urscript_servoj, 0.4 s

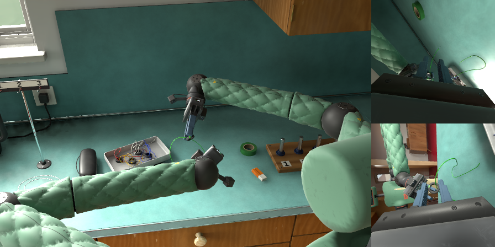R joints 85 16 -85 67 -31 101 -23, 794 87 146, -80 43 -42, 50 10 -86, 28. L joints 88 48 -96 135 20 -65 130, 700 52 114, 82 -35 -45, -4 75 -66, 25. Torso joints 635. Camera -200 372 889, 80 -22 -56, -28 -96 -2
servoj([1.4892, 0.2878, -1.4856, 1.1630, -0.5410, 1.7686, -0.4062]) # right
rq_move(191) # right
servoj([1.5361, 0.8368, -1.6835, 2.3618, 0.3478, -1.1400, 2.2769]) # left
rq_move(197) # left
set_torso([0.635])

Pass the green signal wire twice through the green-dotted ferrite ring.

servoj([1.4897, 0.2872, -1.4964, 1.1581, -0.5366, 1.7685, -0.4177]) # right
rq_move(254) # right
servoj([1.5360, 0.9804, -1.6513, 2.3498, 0.3531, -0.8660, 2.2726]) # left
set_torso([0.639])
